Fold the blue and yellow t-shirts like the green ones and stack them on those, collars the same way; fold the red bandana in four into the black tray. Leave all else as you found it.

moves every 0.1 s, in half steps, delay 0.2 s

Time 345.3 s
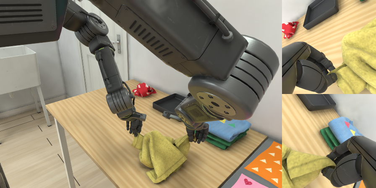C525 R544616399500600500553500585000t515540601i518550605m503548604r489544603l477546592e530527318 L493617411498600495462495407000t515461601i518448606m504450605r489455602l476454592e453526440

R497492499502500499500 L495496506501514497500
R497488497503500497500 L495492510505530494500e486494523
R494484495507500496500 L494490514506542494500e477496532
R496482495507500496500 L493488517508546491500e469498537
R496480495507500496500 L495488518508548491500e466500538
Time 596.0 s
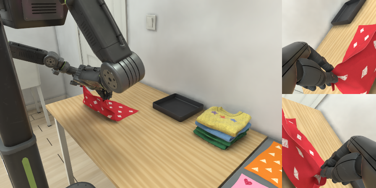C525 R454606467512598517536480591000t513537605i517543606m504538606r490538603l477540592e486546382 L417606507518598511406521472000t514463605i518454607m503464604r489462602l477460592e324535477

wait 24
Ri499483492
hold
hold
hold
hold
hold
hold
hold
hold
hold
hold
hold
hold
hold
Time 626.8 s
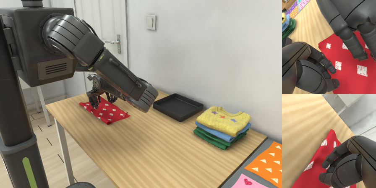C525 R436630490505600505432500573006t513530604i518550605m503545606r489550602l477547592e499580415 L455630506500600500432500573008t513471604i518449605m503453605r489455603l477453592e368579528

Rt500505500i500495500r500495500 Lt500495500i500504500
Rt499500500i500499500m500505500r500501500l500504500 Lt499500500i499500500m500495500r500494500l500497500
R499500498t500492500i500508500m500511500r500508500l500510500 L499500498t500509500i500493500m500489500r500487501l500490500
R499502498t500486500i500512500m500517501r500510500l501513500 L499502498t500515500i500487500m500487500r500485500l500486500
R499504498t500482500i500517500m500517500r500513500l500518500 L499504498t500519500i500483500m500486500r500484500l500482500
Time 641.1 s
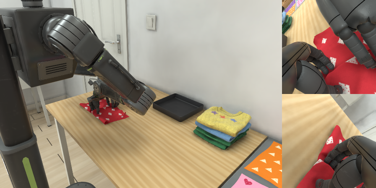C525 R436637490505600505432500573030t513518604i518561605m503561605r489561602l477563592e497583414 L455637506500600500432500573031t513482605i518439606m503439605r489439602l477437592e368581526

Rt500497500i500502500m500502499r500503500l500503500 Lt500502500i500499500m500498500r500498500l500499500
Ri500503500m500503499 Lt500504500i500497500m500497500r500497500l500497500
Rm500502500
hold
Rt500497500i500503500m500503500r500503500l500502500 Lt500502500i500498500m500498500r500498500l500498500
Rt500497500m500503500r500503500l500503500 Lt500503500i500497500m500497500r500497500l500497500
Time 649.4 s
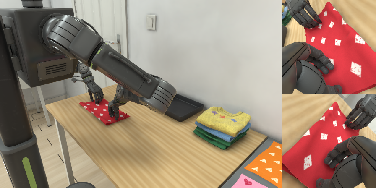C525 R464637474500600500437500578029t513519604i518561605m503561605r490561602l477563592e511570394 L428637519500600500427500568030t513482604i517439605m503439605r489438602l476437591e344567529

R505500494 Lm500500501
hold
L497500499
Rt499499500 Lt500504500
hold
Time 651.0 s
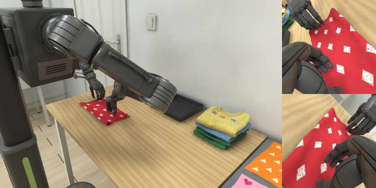C525 R460631476500600501437500577034t512516604i518563605m503563605r490562602l477564592e512569395 L432631517500600500428500570036t513485605i517436605m503436605r489436602l476434591e346567530

R441496525504498499500t500496500i500504500m500504500r500504500l500504500 L552498471499506498500t500504500i500497500m500497500r500497500l501497500
R441496525504498499500t500498500i500502500m500502500r500502500l500502500e476522543 L551498469497506499500t500502500
R441498525t500496500i500504500m500504500r500504500l500504500 L552496471499506498500t500504500i500497500m500497500r500496500l501498500
R441498527502498499500t500498500i500502500m500502500r500502500l500502500 L551496469499506498500t500502500r500498500l500498500
R444500523502498499500t500496500i500504500m500504500r500504500l500504499 L550498472499506498500t500504500i500496500m500496500r500496500l500496500
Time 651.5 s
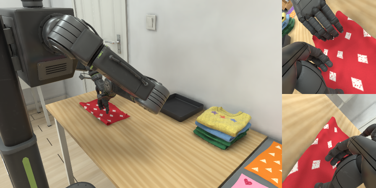C525 R449630481501600502436499577043t512512604i518567605m503567605r490567602l476569592e507575403 L442630512501600499431502573043t512489605i518433605m503433605r489432602l477431591e355573529

R449502524504498499500i500503500r500503500 L546502471499506498500
R458508519 L538508476
R465514517502498499500 L531514478500504500500
R475518514 L522518483
R483520512 L516520485
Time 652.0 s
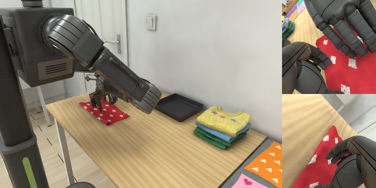C525 R439631487501600504435498576051t512508604i518571605m503571605r490572602l476574591e502579411 L451631506502600498434502575051t512492605i518429605m503429605r489428602l477426591e364578528

R488520508 L509520487
R493518504 L505518490
R496516501 L503514495
R498512501 L501512497
R499512498 L501512497
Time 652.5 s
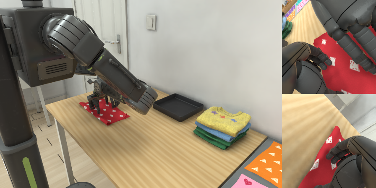C525 R436635489501600503434498575051t512508604i518571605m503571605r490572602l476574591e498582414 L454635504501600498435502576051t512493605i518429605m503429605r489428602l477426591e367581526

R499512498 L499512498
hold
hold
Rt501499500
Lt501500500
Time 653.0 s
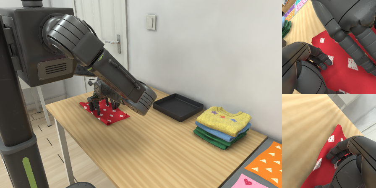C525 R436637489501600504434498575051t512507604i518571605m503571605r490572602l476574591e497582414 L454637504502600498435502576052t512493605i518429605m503429605r489428602l477426591e368581525

hold
Rt501499501
Rt501501501r500498500l501497500 Lt501499500i500501500r500502500l500503500
Rt501508500i500497500m500498500r500494500l501494500 Lt501491500i500504500m500502500r500506500l500506500
Rt501515499i500493500m500497500 Lt501484499i500508500m500504500
Rt502523496i500489499m500494499 Lt502478497i500511499m500506499r500505500l500504500
Rt503527494i499486498m500492499r500497500l500497500 Lt502477496i500511499m500507499r500504500l500503500
Rt502518496m500492499r500495500l500494500 Lt501486497i500508499m500507499r500506500l500506500
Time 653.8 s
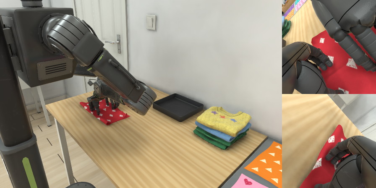C525 R436637489502600503434499575043t512513604i518567605m503569605r490567602l477568591e497582414 L454637504501600499435502576042t512487604i518434605m503431605r489433602l477432591e368581525

Rt500505500i500494500m500494500r500493500l500492500 Lt500497500m500506500r500507500l500507500
Rt499496502m500496500r500492500l500492500 L499500498t499516503i500494501m500500501r500499500l500499500
Rt499494503m500497501r500493500l500494500 Lt499520503i500488501m500494501r500493500l500493500
Rt499495502 Lt499512502i500491501m500498501r500497500l500496500
Rt499493502i500502501m500501501r499500500l500500501 Lt499511501i500494500m500496501r500497500l500497500
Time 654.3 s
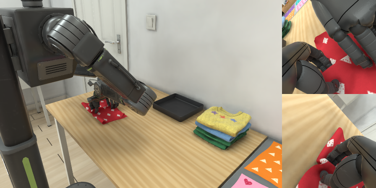C525 R436637489501600504434498575014t514531602i517556604m504560604r490558602l477559591e497582414 L454637504502600498435503576024t513475603i518440605m503438605r489438602l477437592e368581525

Rt500489502i500507501m500504501r500507500l500506501 Lt500509501i500501500m500499500
Rt500485501i500509501m500506500r500510500l500510500 Lt500510501m500499500l500499500
Rt500486501i500509500m500506500r500509500 Lt500509501
Rt500487501i500507500m500505500
Rt500489501i500505500m500502500 Lt500507500m500501500
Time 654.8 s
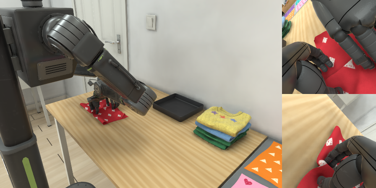C525 R436637489501600504434498575029t513521604i517562605m503563605r489563602l477564592e497582414 L455637504502600498435502576040t513486604i518434605m503434605r489434602l477432592e368581525

Rt500490500i500502500 Lt500506500
Rt500496500i500497500m500497500r500498500l500498500 Lt500501500i500502500m500503500r500502500l500502500
Rt501508500m500498500r500495500l500495500 Lt501491499i500505499r500506500l500506500
Rt501518497i500492499m500496499l500496500 Lt501480497i500510499m500504499
Rt502527493i500489498m500495498 Lt502471492i500514497m500507498
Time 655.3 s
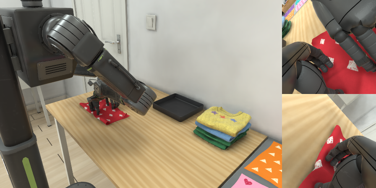C525 R436637489501600504434498575041t512512604i517566605m503565605r489565602l477566592e497582414 L454637504501600498435502576041t512489604i518435605m503435605r489435602l477433592e368581525

Rt502524493i500490498m500495498r500498500l500498500 Lt502477494i500511498r500504500l500504500
Rt501509498i500495500m500496500r500496500l500496500 Lt501491498i500506499m500506499r500506500l500506500
Rt500497503i500499501r500495500l500495500 Lt500504503i500500501m500503501r500507500l500507500
Rt499493504i500501501 Lt499508504
Rt499491503i500502500m500500501r500499500l500499500 Lt499509503i500496501m500499501r500501500l500501500
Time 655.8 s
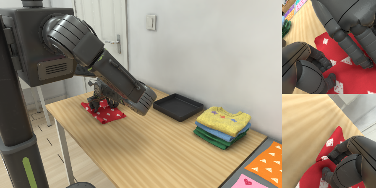C525 R436637489501600504434498575007t514537599i517555604m503559604r489559602l477561592e497582414 L454637504502600498435502576004t514463599i518449603m503443603r489443602l477442592e368582525

Rt499488503i500505501m500502501r500503500l500503500 Lt499512503i500493501m500497501r500495500l500495500
Rt499486502i500506501m500503501r500505500l500505500 Lt499513502i500491501m500495501r500492500l500492500
Rt500487502 Lt499512502m500495501l500493500
Rt500488501i501505501m500503500l500503500 Lt500512502i500496501m500495501
Rt500490501 Lt500510501
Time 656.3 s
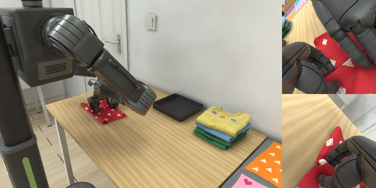C525 R436637489501600504434498575023t513524603i517559605m503560605r489560602l477562592e497582413 L454637504502600498435503576022t513476603i518441605m503441605r489441602l477439592e368581525

Rt500491501i501503501m500501500 Lt500510501
Rt500498501i500499500m500498500r500498500l500498500 Lt500506501i500502500m500502500r500501500l500501500
Rt501508499i500496499r500495500l500494500 Lt500501501m500501500r500503500l500502500
Rt502519496i499490498m500495499 Lt501490499i500505499m500503499r500505500l500506500
Rt503527492i499486497m500494498r500496500 Lt501482496i500509498m500504499r500505500
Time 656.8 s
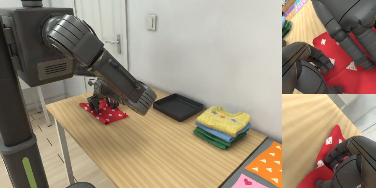C525 R436637489501600504434498575032t512517604i518562606m503561605r489561602l477563592e497582414 L454637504502600498435502576031t513483604i518439606m503438605r489439602l477437592e368581525

Rt502523492i499488497m500494498r500497500l500497500 Lt502476493i500511497m500506498
Rt501512496m500495499r500496500l500496500 Lt502478492i500511497m500507498r500503500l500503500
Rt500500501i500497500r500495500l500495500 Lt501491497i500505499m500505499r500504500l500503500
Rt499496502i500499500m500499501 Lt500502501i500501500m500502500l500504500
Rt499494503i500499501r500496500l500497500 Lt499505503i500500501m500500501r500504500l500504500
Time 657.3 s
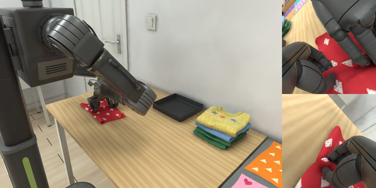C525 R436637489501600504434498575001t514539599i517551603m503554603r489554602l477556592e497582414 L454637504502600498435502576001t514461599i518450603m503445603r489445602l477443592e368581525

Rt499494503i500500501l500498500 Lt499506503
Rt499494503i501501501l500498500 Lt499506503i500498501l500502500
Rm500500501r500498500l500498500 Lt500505502i500499501m500500501r500502500l500502500
Rt500497501l500498500 Lt500504501r500502500l500502500
Lt500504501i500499501
Rt500497501r500499500l500499500 Lr500502500l500501500
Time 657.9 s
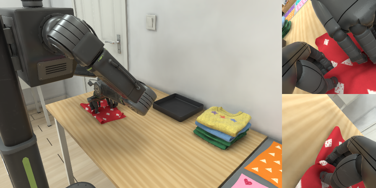C525 R436637489501600504434498575007t513532603i517550604m503553604r489550602l477551592e497582414 L454637504502600498435503576007t513467603i518450604m503446604r489449602l477448592e368581525

hold
Rt500497501 Lt500503501
hold
Rt500496501i500502501r500501500l500501500 Li500498500r500499500
Rt500495501i500503501m500501500r500504500l500504500 Lt500504501i500497500r500496500l500497500
Rt500493501i500504501r500506500l500507500 Lt500506501i500496500m500499500r500493500l500494500
Rr500506500 Li500497501m500499501l500494500
Rt500493501i500504500m500501500 Lt499507501
Rt500497501i500501500m500499500r500499500l500499500 Lt500504501r500501500l500501500
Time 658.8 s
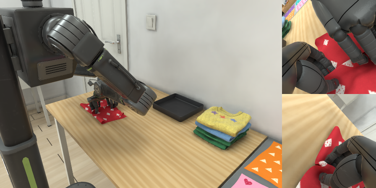C525 R436637489501600504434498575012t513529604i518552605m503554605r489552602l477554592e497582414 L454637504502600498435503576012t513471603i518447605m503446605r489448602l477446592e368581525

Rt500503500i500498500r500494500l500494500 Lt500500501i500501500r500505500l500504500
Rt501514496i500492498m500496499 Lt501488497i500507498m500503499r500506500l500506500
Rt503524490i499487496m500494498 Lt502478492i499512496m500506498
Rt503523489i499487495m500493497r500498500l501498500 Lt503476489i499513495m501508497
Rt502513494i499492497m500496498r500498500l500498500 Lt502486494i500507497m500505498r500502500l501502500
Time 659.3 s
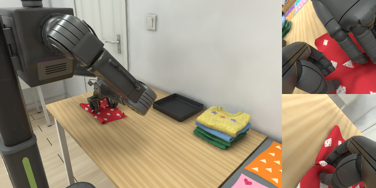C525 R436637489501600504434498575004t513534602i518549604m503552605r489549603l476551592e497582414 L454637504502600498435502576007t513469603i518450605m503447605r489450603l476448592e368581525

Rt502516492i500490496m500496498 Lt502484492i500510496m500505498
Rt503518491i500488496m500495499 Lt503482491i500511496
Rm500494498r500498499l500499500 Lt502481490i499512495m501506498r500502499l500501500
Rt503519490i499487495 Ll500501500
Ri499486495l500498500 Li499513495
Rt503520490m501494498r500498500 Lt503481490l500501500
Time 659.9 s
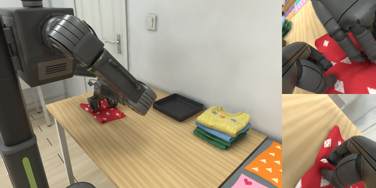C525 R436637489501600504434498575000t513537602i518548604m503549604r489547603l476549592e497582414 L454637504502600498435503576000t514463602i518451604m503451604r489453602l477451592e368581525

Lm500506498l500501500
Ri499486494 Lt503480490i500514495
Rt503521489m500493497r501498500l501499500 Lr500501500l500501500
hold
Lt502479489i499515494m500507497r500502500l500501500
Rl500499500 Ll500501500
hold
Ri499485494
hold
R499498498 L499498498
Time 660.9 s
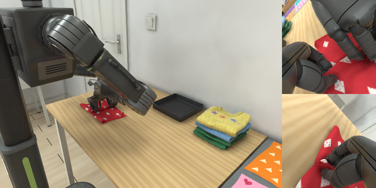C525 R436637489501600504434498575000t513536602i518548605m503549604r490545603l477545592e497582414 L454637504502600498435503576000t513463602i517451605m504452604r489456602l477454592e368581525

R499494498t502522489i496486494m501493497r500498499 L499494498
R499488498 L499486498
R499480498 L499478498
R499474498i498484493 L499472498
R499470498l500499500 L499472498
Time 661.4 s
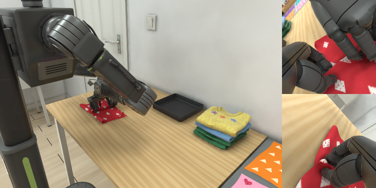C525 R436636489501600504434498575000t513538602i518548605m503548604r490544602l477545592e498582414 L454637504502600498435503576000t513463602i517451605m504452604r489456602l477454592e368581525

R497470499 L499472498
R499474498 L500474500
R499478498 L499478498
R499484498 L499484498
hold
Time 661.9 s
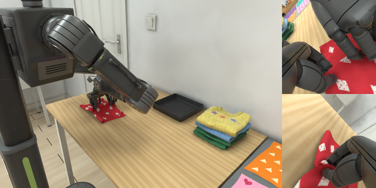C525 R436631489501600504434498576000t511538602i516549605m503548604r490544602l477544592e499581414 L454631504502600498435502576000t513463602i517450605m504452604r489456602l477454592e367580527

hold
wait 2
R499498498 L499498498
R499494498 L502494499
R499490498 L502490499
R502486499 L502484499
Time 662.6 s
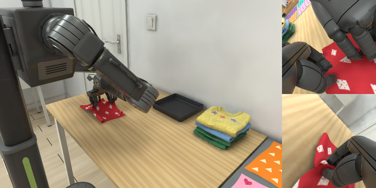C525 R436629489501600504434498575000t511538602i516549605m503548604r490544602l477544592e499580414 L454629504502600498435503576000t513463602i517450605m504452604r489456602l477454592e367579527

R502480499 L502480499
R504474501 L504474501
R504468501 L505468503
R505462503 L507464502
R505458503 L507458502
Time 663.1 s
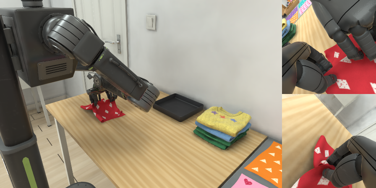C525 R436627489501600504434498575000t511538602i516549605m503548604r490544602l477544592e500579415 L455627504502600498435502576000t513463602i517450605m504452604r489456602l477454592e367578528

R507456502 L507454502
R507452502 L508450504
R508448504 L508450504
R508446504 L508446504
R509444503 L508446504e513474523
